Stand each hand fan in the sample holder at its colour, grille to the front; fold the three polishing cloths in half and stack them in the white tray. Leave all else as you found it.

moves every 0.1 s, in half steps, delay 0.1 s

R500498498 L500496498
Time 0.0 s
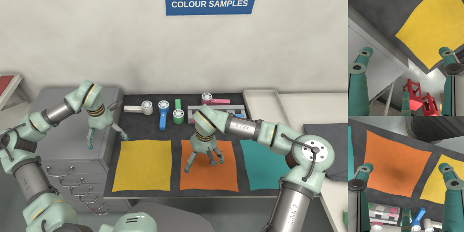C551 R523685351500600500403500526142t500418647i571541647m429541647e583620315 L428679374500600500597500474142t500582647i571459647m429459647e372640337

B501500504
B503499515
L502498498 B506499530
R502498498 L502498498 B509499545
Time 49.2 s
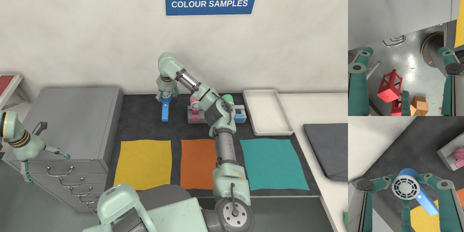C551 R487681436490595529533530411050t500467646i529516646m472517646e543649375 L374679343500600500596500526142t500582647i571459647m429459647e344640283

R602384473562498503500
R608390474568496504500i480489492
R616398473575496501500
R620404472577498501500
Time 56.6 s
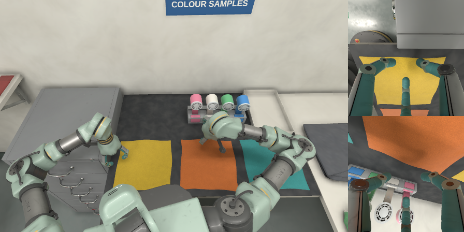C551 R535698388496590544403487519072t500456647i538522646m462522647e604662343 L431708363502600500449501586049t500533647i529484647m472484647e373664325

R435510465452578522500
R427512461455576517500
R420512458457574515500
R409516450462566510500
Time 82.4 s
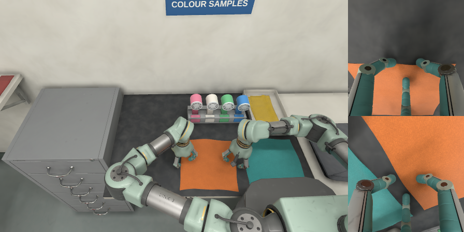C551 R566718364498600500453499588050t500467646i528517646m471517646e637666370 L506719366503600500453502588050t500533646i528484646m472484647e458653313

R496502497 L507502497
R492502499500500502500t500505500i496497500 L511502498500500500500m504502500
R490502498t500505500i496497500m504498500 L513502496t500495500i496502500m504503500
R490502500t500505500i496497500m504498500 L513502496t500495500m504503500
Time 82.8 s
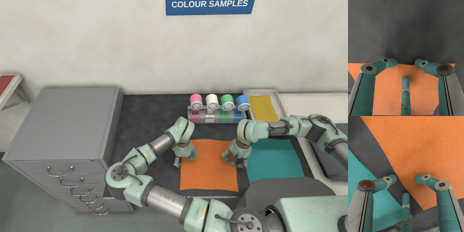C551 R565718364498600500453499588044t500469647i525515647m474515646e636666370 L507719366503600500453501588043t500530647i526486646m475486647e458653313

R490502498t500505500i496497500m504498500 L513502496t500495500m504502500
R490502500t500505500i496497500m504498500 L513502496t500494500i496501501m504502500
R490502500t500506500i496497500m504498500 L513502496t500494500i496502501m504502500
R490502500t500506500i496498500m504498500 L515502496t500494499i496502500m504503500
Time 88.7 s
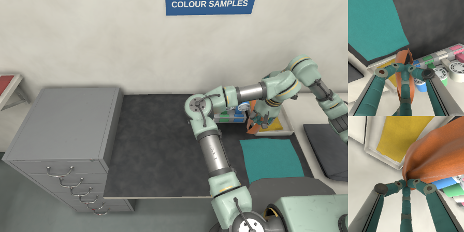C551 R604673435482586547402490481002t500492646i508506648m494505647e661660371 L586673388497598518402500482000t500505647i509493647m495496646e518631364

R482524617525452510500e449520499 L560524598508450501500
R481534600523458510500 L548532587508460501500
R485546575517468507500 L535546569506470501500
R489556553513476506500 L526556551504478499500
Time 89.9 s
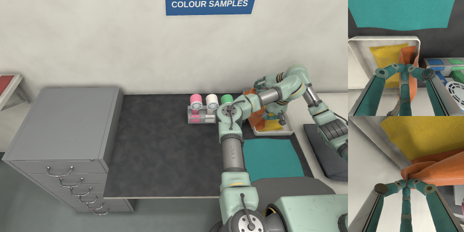C551 R611698460463579549415493448002t500492646i508506648m494505647e656673369 L609698410497598518414507450000t500505647i508493647m497495645e547649368

R571536498496502489500 L567540497495502481500
R569534500496504489500 L565538497495502483500
R563530499498502489500 L559534498496502485500
R555528497497502491500 L553530499496500487500
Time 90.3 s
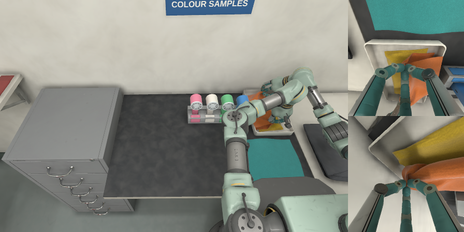C551 R623704461469582548414497449002t500492646i508506648m494505647e662675368 L620705410507599515414514450000t500505647i508493647m497495645e554656367

R543522497499502494500 L541524497498500489500
R531516497 L531518497499500492500
R521510497 L519512497m517513486
R511504496500500498500 L511506498
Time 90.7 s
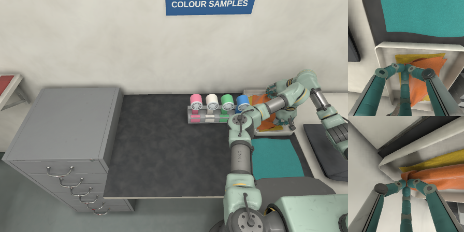C551 R630709461472583547413499450002t500492646i508506648m494505647e665677367 L627710410512598514415518450000t500505647i508493647m497495645e559660366

hold
hold
R498498498
hold
hold
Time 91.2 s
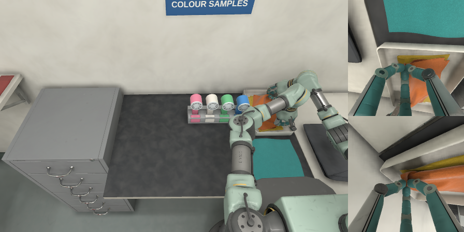C551 R631710460473584547413500450002t500492646i508506648m494505647e666677366 L629711410513598514415518450000t500505647i508493647m497495645e561661366

hold
Rt500515491i479487484m519488485 Lt500485490i481513486m515511488
Rt500504496i491493492m507495493 Lt500497495i492507493m503505495
Rt500492499i505501497m493503498 Lt500511499i506499498m490497500
Rt500488500i510504499m488506500 Lt500515500i510496500m485493502
Rt500487501i511506500m487507501 Lt500514501i512495501m485492503
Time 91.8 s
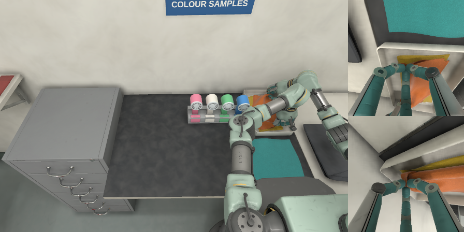C551 R631710461473584547413500450007t500488645i510506645m491505645e666677367 L629711410513598514415518450004t500511645i509494645m493496644e561661366

Rt500493501i507505501m492505501 Lt500507501i507496502m491495502
Rt500498501i503502501m497501501 Lm497498501
Ri500500501m500500501
Rt500501500
R499494496m501500500
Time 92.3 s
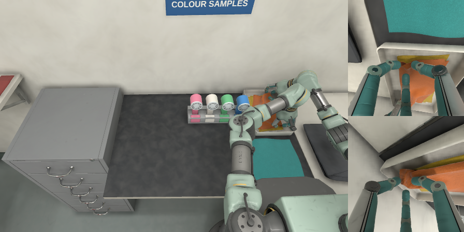C551 R631710461473584547413500450027t500479647i519511647m481511647e666677367 L629711410513598514415518450027t500521647i518489647m482489647e561661366

R499490496 L498490498
R499482496 L498482498
R499470496 L496470497
R499456494 L497458495500502500500
R500446488498504498500 L490448488498506500500
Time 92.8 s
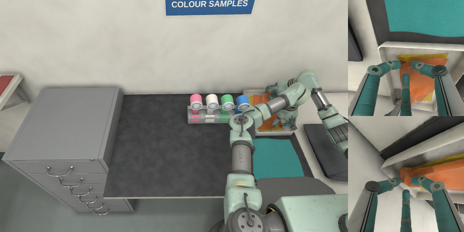C551 R631708461473584547413500450026t500479647i518511647m482511647e666676367 L629709410513598514415518450027t500521647i518489647m482489647e561660366

R502442476494512497500 L481444479498514500500
R505448456490524496500 L466448464498524502500
R511460435487538496500 L449460445497536504500
R517476412483550495500 L431476429499550504500e413500510
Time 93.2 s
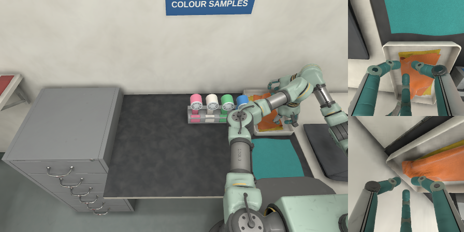C551 R632700458476585547411500455026t500479647i518511647m482511647e667674367 L626701407514598512412518456027t500521647i518489647m482489647e557655367

R521494392476562496500 L417494415497562506500
R521506376474568498500 L410506410497570508500
R521512368472570497500e561488486 L408514411497572508500
R522514362472572499500e586452486 L409516413499572508500
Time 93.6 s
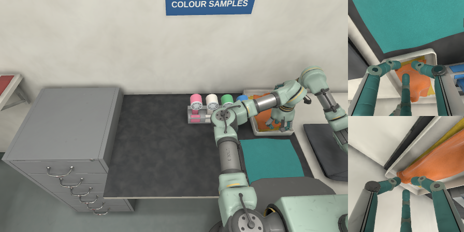C551 R635698442492590542401498484026t500479647i518510647m482511647e673678365 L615699395514599507402515485027t500521647i518489647m482489647e541655368

R521518353469572503500e596428486 L410518420499572508500
R520520347468574507500e590424483 L414518424499572508500
R517522343470572509500e579436479 L418518431500572510500
R513520340472572511500e571442476 L423516438501572508500
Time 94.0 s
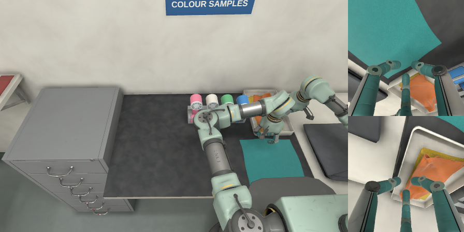C551 R639701419505596529403498524026t500479647i518510647m482511647e687669362 L600702382511599502404511525027t500521647i518489647m482489647e526656367

R509518339473570514500e566450473 L431516443503570509500
R505518341475568516500e558462471 L438516449501566506500
R498516343477566516500e554470471 L445516454503564507500
R495516353479560517500e545482471 L452512459503558507500
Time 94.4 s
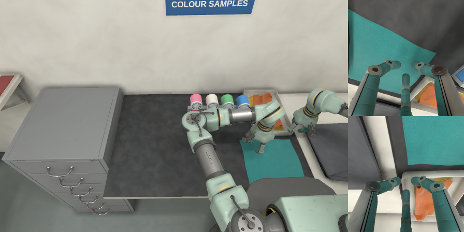C551 R640704394506599513420497560026t500479647i518510647m482511647e699660358 L588705373507600499421506561027t500521647i518489647m482489647e515654364

R494512371481552515500e541490473 L459510467503552505500
R494510393485542514500e530496477 L468508472501542504500
R493506422490530510500e521500483 L477506480502530502500
R495504446493520507500e510506490 L486504485502520502500
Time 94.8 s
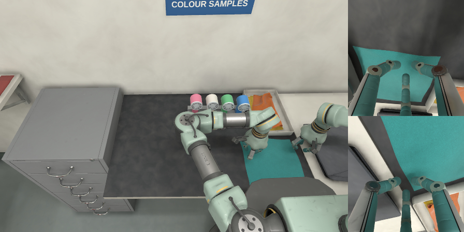C551 R640706374501600504440498580026t500479647i518510647m482511647e706658353 L581707367504600499440503580027t500521647i518489647m482489647e509652362

Re505506495
R498500486498506502500
hold
R498498498
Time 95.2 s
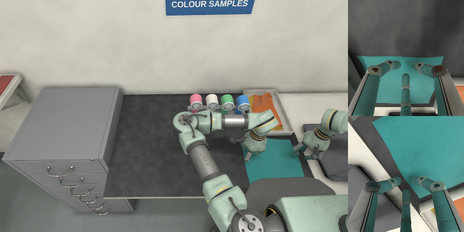C551 R639707365497600500449499586026t500479647i518510647m482511647e708658351 L579708365503600500450502587027t500521647i518489647m482489647e507652362

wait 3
L498498498
R496496499
L496498497
hold
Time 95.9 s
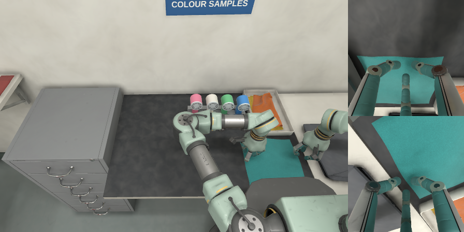C551 R639707365497600500450499587026t500479647i518510647m482511647e708658351 L579708365503600500450502587027t500521647i518489647m482489647e507652362

hold
hold
R500490498t500498500i501501500m499500500 L500490498t500501500i501499500m499500500
R500482502500498498500t500497500i503502500m498501500 L500482498t500503500i502499500m497499500
R502472514500492498500 L504474503500496500500
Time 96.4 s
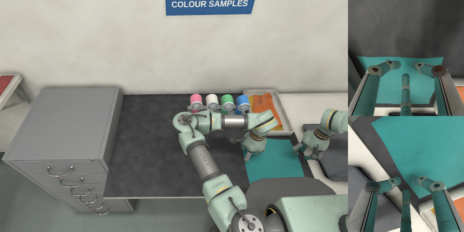C551 R638707366497600500450499586027t500479647i518511647m482511647e708658352 L579708365503600500450502587027t500522647i519489647m482489647e507652361

R502468533503486496500 L509468506498490500500
R504466560505476493500 L518468513498484498500
R506466584508466489500 L529468519496476497500
R505474612513454486500e458506529 L538478527497470495500
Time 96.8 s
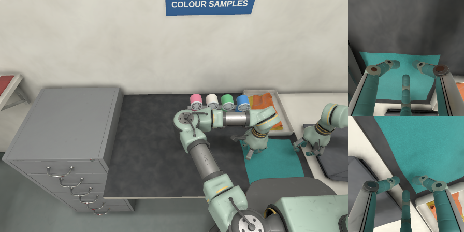C551 R639703370499600501444499583032t500476647i521512647m480512647e707654353 L580703366503600499446502584032t500524647i520488647m479488647e509649362

R505482635515446486500 L549486535497464495500
R503492649517440485500 L558494542497460493500
R502496657519436485500 L567498548497456493500
R495496657523432486500e426568532 L574500553497454493500
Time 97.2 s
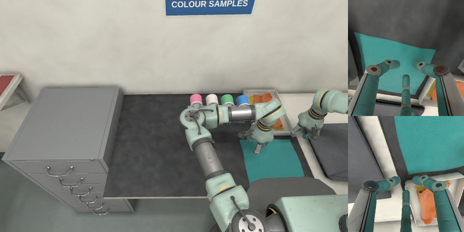C551 R640700391505600508423499564032t500476647i521512647m480512647e700656358 L588701372506600498432505573032t500524647i520488647m479488647e515649364

R491496657524430488500e414584530 L579500558497452493500
R488496654526428490500e407592525 L586500565499452494500
R487498650528428493500e401584522 L591500570499452492500
R484500643529428495500 L594500577501452492500
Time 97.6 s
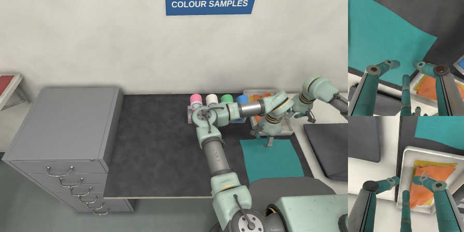C551 R639699417505597522405498530032t500476647i521512647m480512647e687666363 L600701381510600498415509552032t500524647i520488647m479488647e527652367

R483500637529428497500 L595500583501452492500
R480500630531426499500 L598500590501450492500
R480500627530426501500 L599502596503450492500
R481504612530432503500 L592506593503456492500
